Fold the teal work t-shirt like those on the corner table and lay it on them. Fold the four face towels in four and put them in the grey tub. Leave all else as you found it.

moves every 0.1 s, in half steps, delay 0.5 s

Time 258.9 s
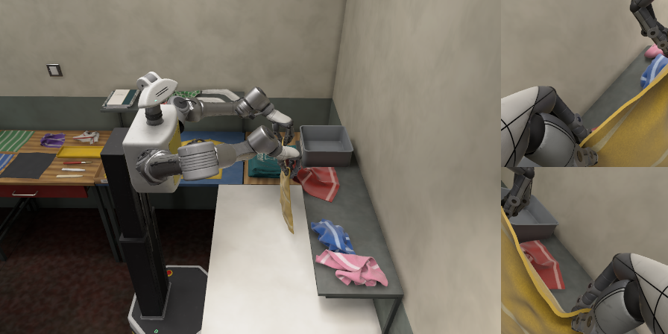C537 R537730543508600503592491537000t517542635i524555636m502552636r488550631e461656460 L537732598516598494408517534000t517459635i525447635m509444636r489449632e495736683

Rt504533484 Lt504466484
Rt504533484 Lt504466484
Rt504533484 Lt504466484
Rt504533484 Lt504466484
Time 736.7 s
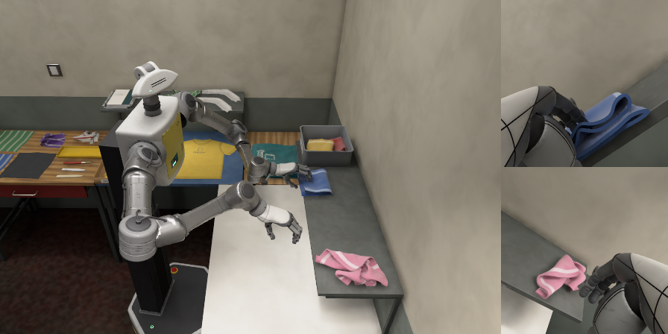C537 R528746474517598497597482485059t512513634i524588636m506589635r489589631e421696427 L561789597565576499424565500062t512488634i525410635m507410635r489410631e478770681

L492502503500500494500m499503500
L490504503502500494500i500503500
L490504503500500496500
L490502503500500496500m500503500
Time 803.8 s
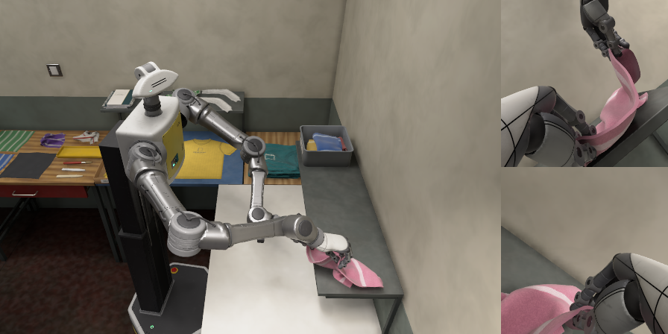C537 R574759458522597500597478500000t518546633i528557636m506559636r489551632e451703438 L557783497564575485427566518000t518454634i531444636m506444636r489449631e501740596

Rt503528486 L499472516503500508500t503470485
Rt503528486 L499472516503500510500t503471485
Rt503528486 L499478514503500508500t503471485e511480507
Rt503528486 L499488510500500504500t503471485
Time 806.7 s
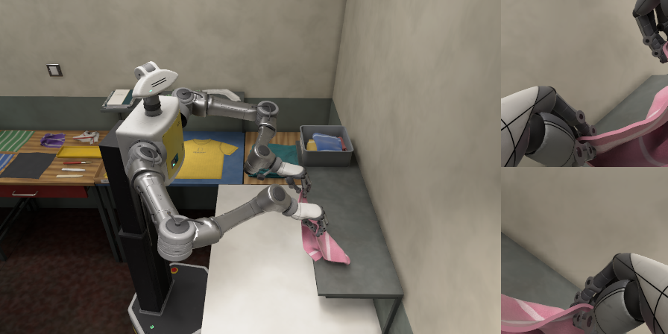C537 R557749487530595500595470500000t518546633i528557636m506559636r489551632e444704435 L552752540540591490411542521000t518453633i531444636m507444636r489449631e516720638

R472492558502498498500t503528486e521512513 L486484559500500506500t503471485e490488553
R474492556500498496500t503528486e523510514 L486484559t503471485e488486553
R479496546500498498500t503528486 L487490549502498504500t503471485
R487498537t503528486m500489494 L489496537502496502500t503471485
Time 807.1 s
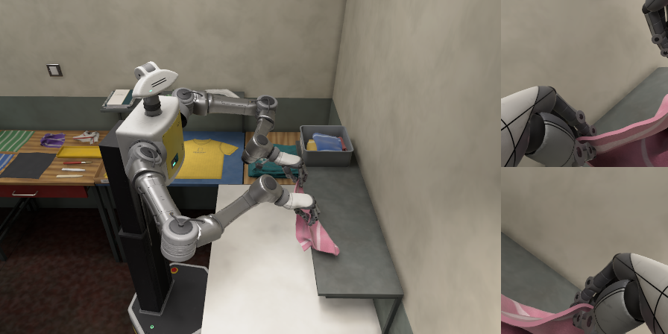C537 R552748499532595500595468501000t518546633i528557636m506559636r489551632e446706436 L549749552538592492410539520000t518453633i531444636m507444636r489449631e516718649

R490500531t503528486 L492500531t503471485
R490500531t503528486 L492500529500496500500t503471485
R490500531500498500500t503528486 L490500529t503471485
R490498531t503528486 L490500531500496500500t503471485
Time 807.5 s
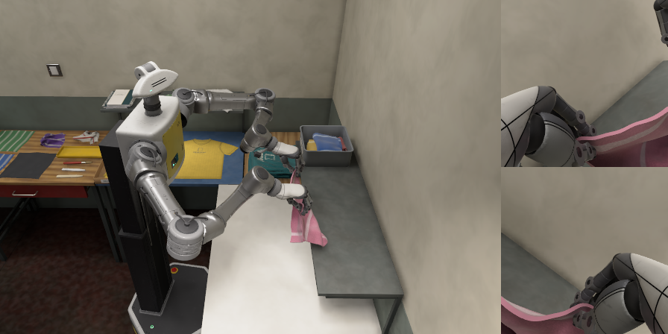C537 R547747510534594501594465503000t518546633i528557636m506559636r489551632e450708438 L547746565535593492409536520000t518453633i531444636m507444636r489449631e514715662

R490498531t503528486 L490500531t503471485
R490500531t503528486 L490500531500496500500t503471485
R490500531t503528486 L490500531t503471485
R490500531t503528486 L490500529500496500500t503471485e491492521
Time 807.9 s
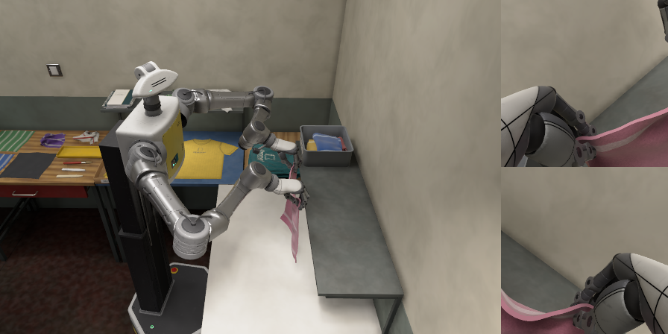C537 R545747517534594502594466503000t518546633i528557636m506559636r489551632e454710440 L545747571534594493408535518000t518453633i531444636m507444636r489449631e512715668

R490500529500498500500t503528486 L490500529t503471485
R490500529t503528486 L490500529502498500500t503471485
R493498519t503528486 L493498521t503471485
Rt503528486 L497498508500498500500t503471485
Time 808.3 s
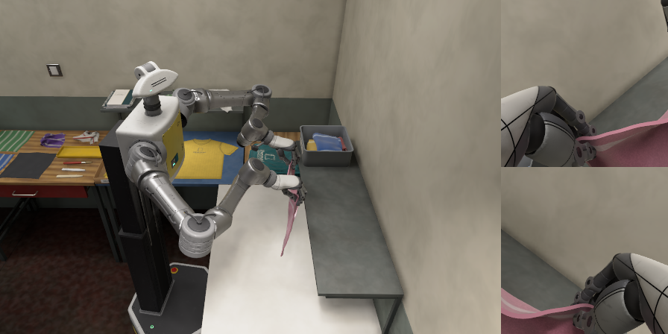C537 R544747523534594502594466504000t518546633i528557636m506559636r489551632e458711443 L544747577535594494408535516000t518453633i531444636m507444636r489449631e510715673

Rt503528486 Lt503471485
Rt503528486 Lt503471485
Rt503528486 Lt503471485
Rt503528486 Lt503471485
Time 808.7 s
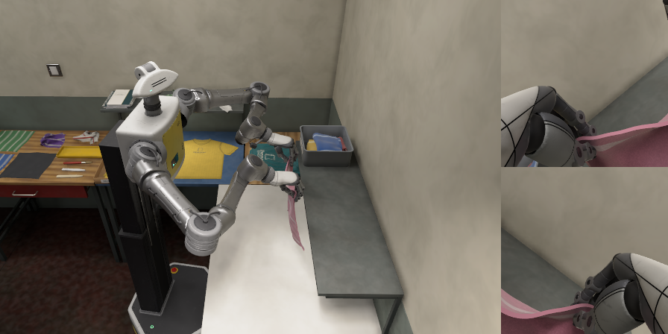C537 R542748529534594502594466504000t518546633i528557636m506559636r489551632e462713446 L542747584535594495408535514000t518453633i531444636m507444636r489449631e508714678

R496498500t503528486 Lt503471485
Rt503528486 Lt503471485
Rt503528486 Lt503471485
Rt503528486 Lt503471485
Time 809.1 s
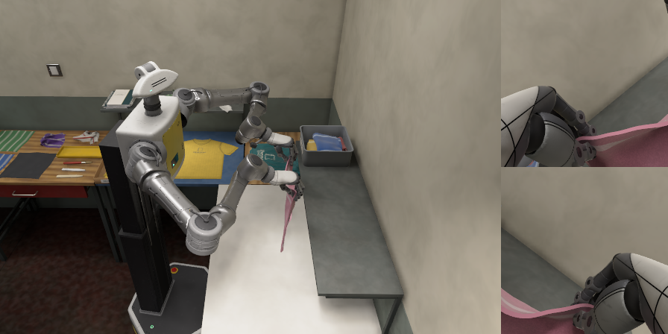C537 R542748530534594502594466504000t518546633i528557636m506559636r489551632e462713447 L542747584535594495407535514000t518453633i531444636m507444636r489449631e507714679

Rt503528486 Lt503471485
Rt503528486 Lt503471485
R496498500t503528486 Lt503471485
Rt503528486 Lt503471485
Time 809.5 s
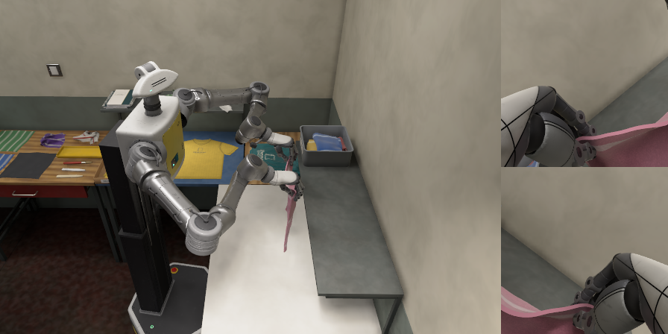C537 R542748529534594502594466504000t518546633i528557636m506559636r489551632e462713446 L542747584535594495407535514000t518453633i531444636m507444636r489449631e507714679

Rt503528486 Lt503471485
Rt503528486 Lt503471485
Rt503528486 Lt503471485
Rt503528486 Lt503471485
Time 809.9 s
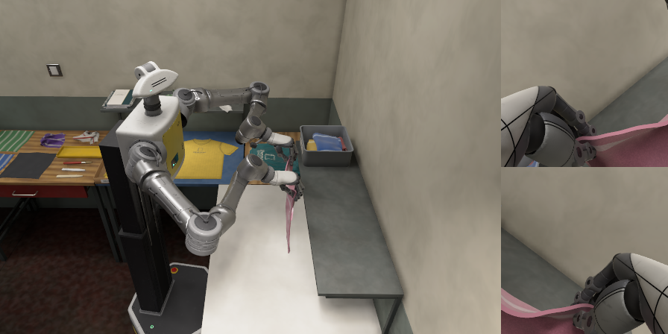C537 R542748529534594502594466504000t518546633i528557636m506559636r489551632e462713446 L542747584535594495407535514000t518453633i531444636m507444636r489449631e507714679

Rt503528486 Lt503471485
Rt503528486 Lt503471485
Rt503528486 Lt503471485
Rt503528486 Lt503471485
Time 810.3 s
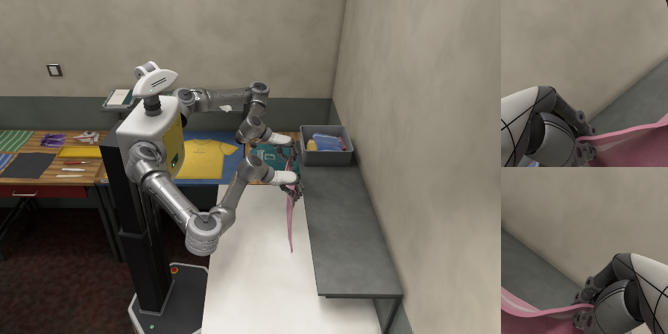C537 R542748529534594502594466504000t518546633i528557636m506559636r489551632e462713446 L542747584535594495407535514000t518453633i531444636m507444636r489449631e507714679

Rt503528486 Lt503471485
Rt503528486 Lt503471485
Rt503528486 Lt503471485
Rt503528486 Lt503471485
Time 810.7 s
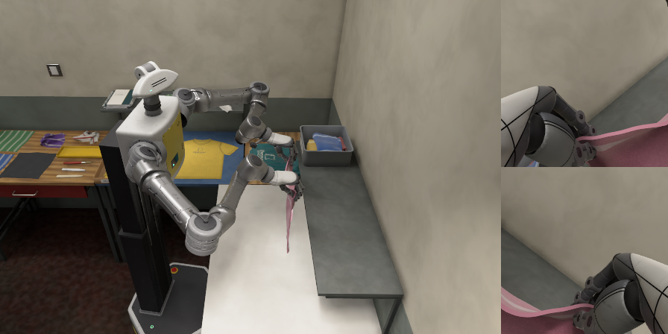C537 R542748529534594502594466504000t518546633i528557636m506559636r489551632e462713446 L542747584535594495407535514000t518453633i531444636m507444636r489449631e507714679

Rt503528486 Lt503471485
Rt503528486 Lt503471485
Rt503528486 Lt503471485
Rt503528486 Lt503471485
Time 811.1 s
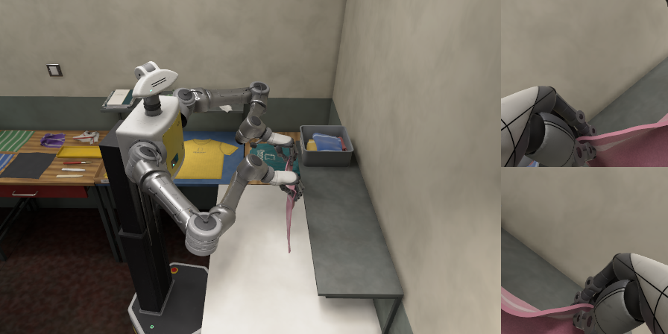C537 R542748529534594502594466504000t518546633i528557636m506559636r489551632e462713446 L542747584535594495407535514000t518453633i531444636m507444636r489449631e507714679

Rt503528486 Lt503471485
Rt503528486 Lt503471485
R498498500t503528486 Lt503471485
Rt503528486 Lt503471485
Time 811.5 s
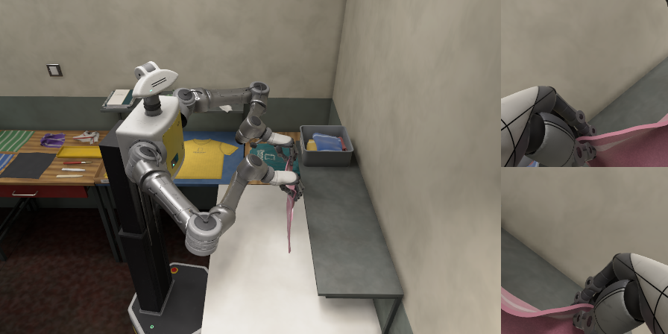C537 R542748529534594502594466504000t518546633i528557636m506559636r489551632e462713446 L542747584535594495407535514000t518453633i531444636m507444636r489449631e507714679

Rt503528486 Lt503471485
Rt503528486 Lt503471485
Rt503528486 Lt503471485
Rt503528486 Lt503471485
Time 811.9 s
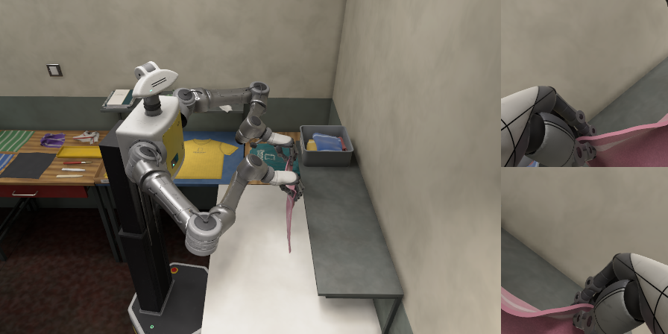C537 R542748529534594502594466504000t518546633i528557636m506559636r489551632e462713446 L542747584535594495407535514000t518453633i531444636m507444636r489449631e507714679

Rt503528486 Lt503471485
Rt503528486 Lt503471485
Rt503528486 Lt503471485
Rt503528486 Lt503471485
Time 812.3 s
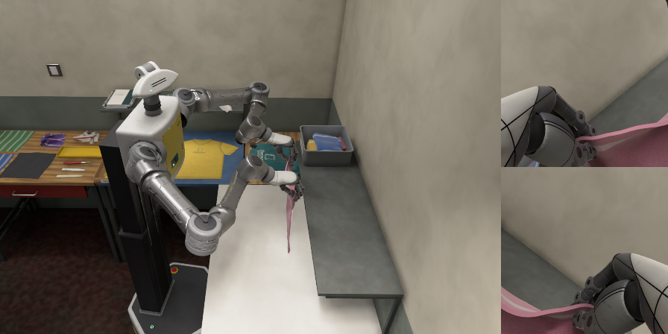C537 R542748529534594502594466504000t518546633i528557636m506559636r489551632e462713446 L542747584535594495407535514000t518453633i531444636m507444636r489449631e507714679

Rt503528486 Lt503471485
Rt503528486 Lt503471485
Rt503528486 Lt503471485
Rt503528486 Lt503471485
Rt503528486 Lt503471485
Rt503528486 Lt503471485
Rt503528486 Lt503471485
Rt503528486 Lt503471485
Rt503528486 Lt503471485
Rt503528486 Lt503471485
Rt503528486 Lt503471485
R500502502t503528486 L500502500500500502500t503471485
R508514501498500504500t503528486 L508514501500500504500t503471485
R516526499499500508500t503528486e511502509 L516524503501500508500t503471485
R520530499499500508500t503528486e513500511 L520530503501500510500t503471485
R522530500501500508500t503528486 L520530503501500508500t503471485
R520528501501500508500t503528486 L520530503501500508500t503471485
R520526499499500508500t503528486 L520528503501500508500t503471485
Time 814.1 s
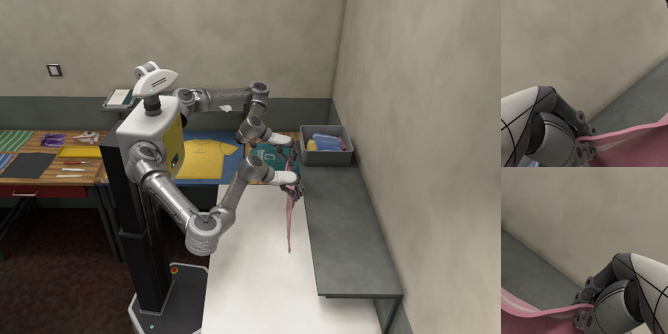C537 R542748529534594502594466504000t518546633i528557636m506559636r489551632e462714446 L543748584534594495407535514000t518453633i531444636m507444636r489449631e507714679

R524522498499500508500t503528486 L524522502501500508500t503471485
R530516502501500508500t503528486 L530516500501500508500t503471485
R534514502501500508500t503528486 L532516500501500508500t503471485e505492492
R534514500499500508500t503528486 L534514502501500508500t503471485e505496490
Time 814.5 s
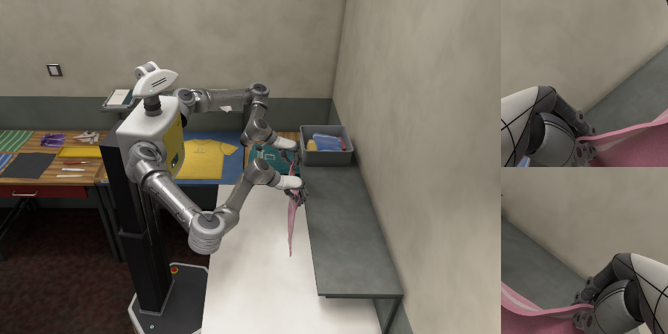C537 R547755529528596502596472505000t518546633i528557636m506559636r489551632e464714448 L547754584528596496405529514000t518453633i531444636m507444636r489449631e507716679

R532514502498500506500t503528486 L534514502501500508500t503471485e504500494
R532514502500500506500t503528486 L532514502500500506500t503471485
R532514502500500506500t503528486 L530514502500500506500t503471485
R532512500498500506500t503528486 L532512502500500506500t503471485
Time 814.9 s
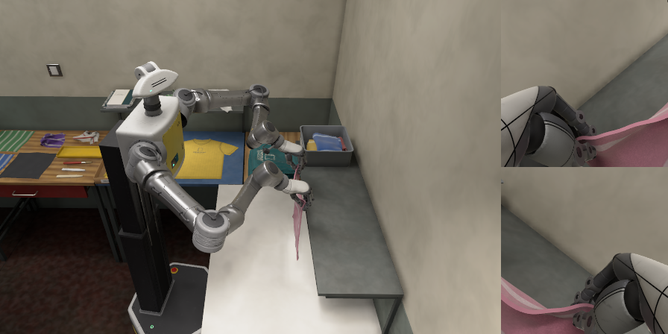C537 R552760529521598501598479505000t518546633i528557636m506559636r489551632e468715451 L553760584522598497403522514000t518453633i531444636m507444636r489449631e507718679

R532506500498500506500t503528486 L534506502500500506500t503471485
R534498502500500504500t503528486 L534498500500500504500t503471485
R534494502500502502500t503528486e522490526 L534494500500500502500t503471485
R532494500500502502500t503528486 L534494502500500502500t503471485
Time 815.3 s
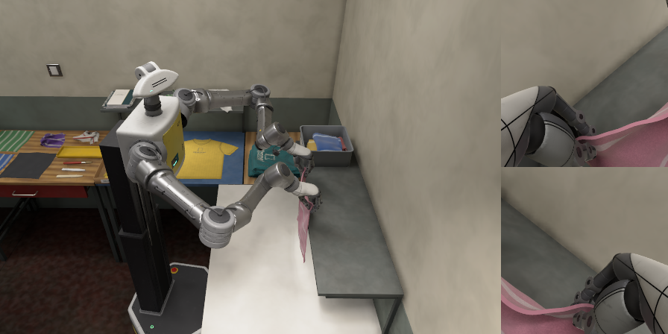C537 R560764529515599501599485505000t518546633i528557636m506559636r489551632e472715456 L560764584516599498402516514000t518453633i531444636m507444636r489449631e508717677

R534494500500500502500t503528486 L534494502500500502500t503471485
R534494502500500502500t503528486 L532494502500500502500t503471485
R534494500498500502500t503528486 L534494500500500502500t503471485
R534494502498500502500t503528486 L534496500500500502500t503471485e510490477
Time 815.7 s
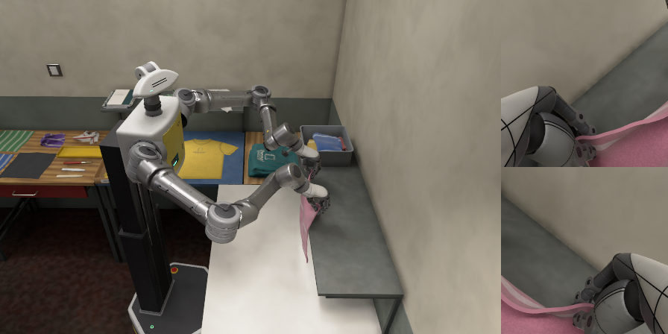C537 R568766529510599501599490505000t518546633i528557636m506559636r489551632e476715460 L568766584511599499402511515000t518453633i531444636m507444636r489449631e509717674

R534494502500500502500t503528486 L534494502500500502500t503471485
R532494500500500502500t503528486 L532492502500500502500t503471485
R528488500t503528486 L528488500500500502500t503471485
R524484500500500500500t503528486 L524484500t503471485
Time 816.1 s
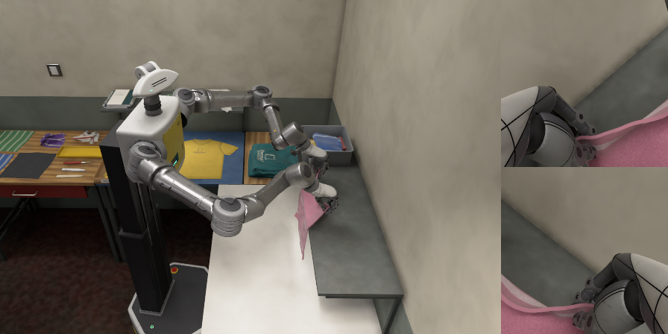C537 R576765529508600501600492504000t518546633i528557636m506559636r489551632e480713465 L576765584508600499401508515000t518453633i531444636m507444636r489449631e510715672

R522482498t503528486 L522482500t503471485
R520482501t503528486 L522482500t503471485
R520482503t503528486 L522482500t503471485
R522484500t503528486 L522484500t503471485
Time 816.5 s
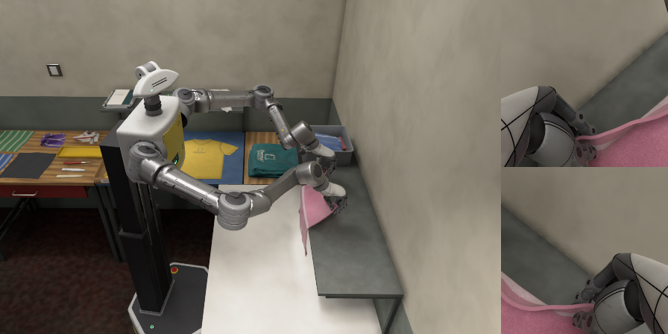C537 R584765528505600501600495505000t518546633i528557636m506559636r489551632e484711471 L584764584506600499401506515000t518453633i531444636m507444636r489449631e512713668

R522484500t503528486 L522484500t503471485
R522484500t503528486 L522484500t503471485
R522482498t503528486 L522482500t503471485
R518482501t503528486e516486533 L520482501t503471485
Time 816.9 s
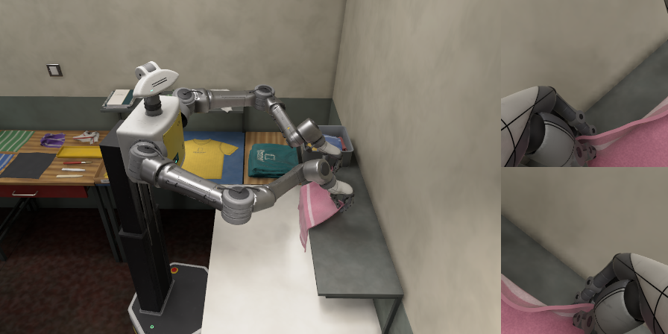C537 R589762529505600501600495505000t518546633i528557636m506559636r489551632e487710476 L590761584505600499401505515000t518453633i531444636m507444636r489449631e513711665

R514482499t503528486 L514482499t503471485
R510482499t503528486 L508482499t503471485
R506482500t503528486 L508482499t503471485
R506482500t503528486 L508482499t503471485
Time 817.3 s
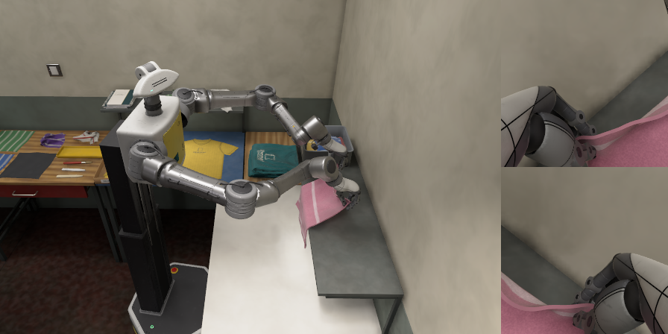C537 R595759529505600501600495505000t518546633i528557636m506559636r489551632e489708480 L595758584505600499401505515000t518453633i531444636m507444636r489449631e514710662

R508482501t503528486 L508482499t503471485
R508482499t503528486 L508482501t503471485
R508482499t503528486 L508484501t503471485
R506486500t503528486 L506484500t503471485
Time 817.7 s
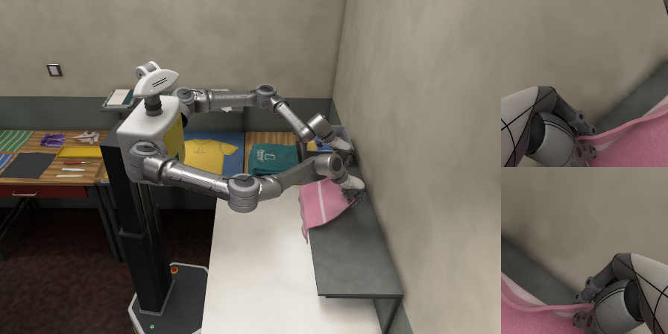C537 R599755528505600501600495505000t518546633i528557636m506559636r489551632e491705484 L599755584505600499401505515000t518453633i531444636m507444636r489449631e515708659

R502490502t503528486 L502490500t503471485
Rt503528486 Lt503471485
Rt503528486 Lt503471485
R494498498t503528486 Lt503471485
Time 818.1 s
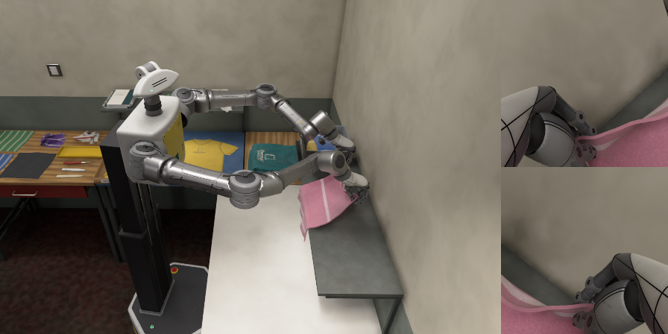C537 R602752528505600501600495505000t518546633i528557636m506559636r489551632e492703487 L602752584505600499401505515000t518453633i531444636m507444636r489449631e515706658

Rt503528486 Lt503471485
Rt503528486 Lt503471485
Rt503528486 Lt503471485
Rt503528486 L498496498t503471485
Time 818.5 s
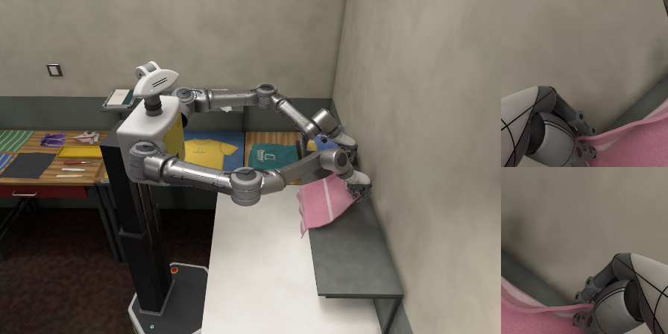C537 R603750529505600501600495505000t518546633i528557636m506559636r489551632e493703489 L603750584505600499401505515000t518453633i531444636m507444636r489449631e516705657

Rt503528486 Lt503471485
R494498498t503528486 L496498498t503471485
Rt503528486 Lt503471485
Rt503528486 Lt503471485
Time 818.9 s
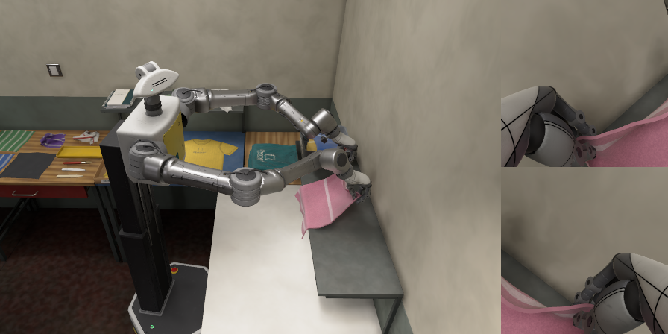C537 R603750528505600501600495505000t518546633i528557636m506559636r489551632e493703489 L603750584506600499401506515000t518453633i531444636m507444636r489449631e516705657

Rt503528486 Lt503471485
Rt503528486 Lt503471485
Rt503528486 Lt503471485
Rt503528486 Lt503471485
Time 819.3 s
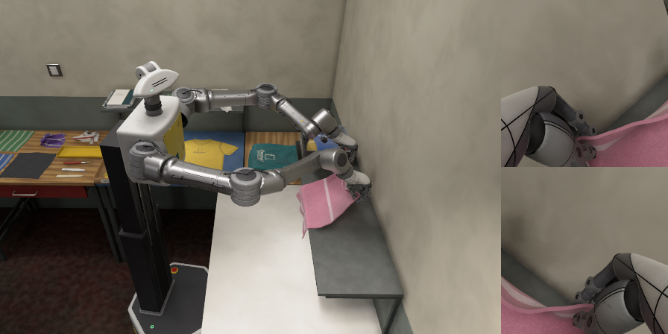C537 R603750528505600501600495505000t518546633i528557636m506559636r489551632e493703489 L603750584506600499401506515000t518453633i531444636m507444636r489449631e516705656

Rt503528486 Lt503471485
Rt503528486 Lt503471485
Rt503528486 Lt503471485
Rt503528486 Lt503471485
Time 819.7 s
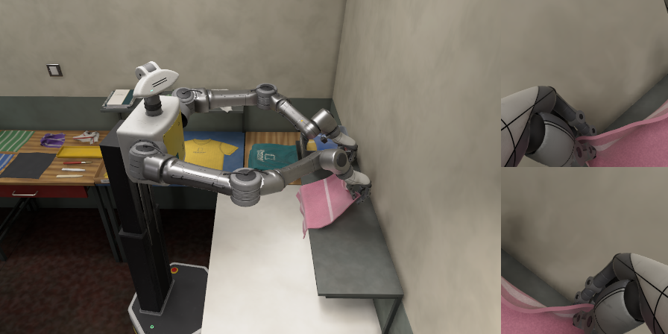C537 R603750528505600501600495505000t518546633i528557636m506559636r489551632e493703488 L603750584506600499401506515000t518453633i531444636m507444636r489449631e516705656

Rt503528486 Lt503471485
Rt503528486 Lt503471485
Rt503528486 Lt503471485
Rt503528486 Lt503471485
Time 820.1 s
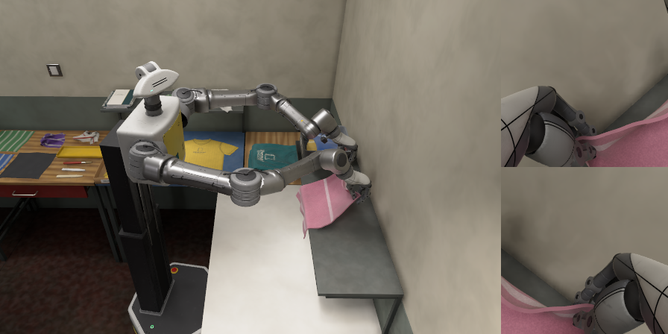C537 R603750528505600501600495505000t518546633i528557636m506559636r489551632e493703488 L603750584506600499401506515000t518453633i531444636m507444636r489449631e516705656

Rt503528486 Lt503471485
Rt503528486 Lt503471485
R498494500t503528486 L498494500t503471485
R502490500500500498500t503528486 L502490500500500498500t503471485
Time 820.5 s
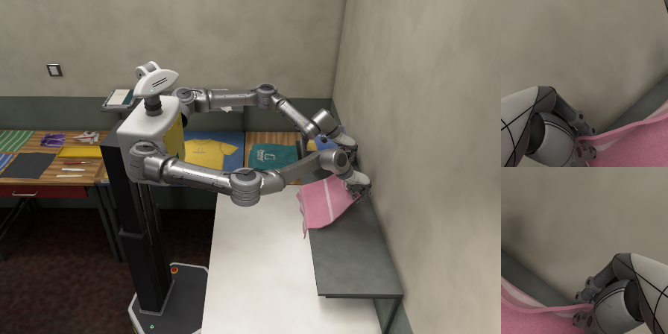C537 R603750528505600501600495505000t518546633i528557636m506559636r489551632e493703488 L603750584506600499401506515000t518453633i531444636m507444636r489449631e516705656

R504488500t503528486 L504488500t503471485e503492486
R504488500500500498500t503528486 L504488500500500496500t503471485
R504488500t503528486 L506488500t503471485
R502488500500500496500t503528486 L506490500t503471485
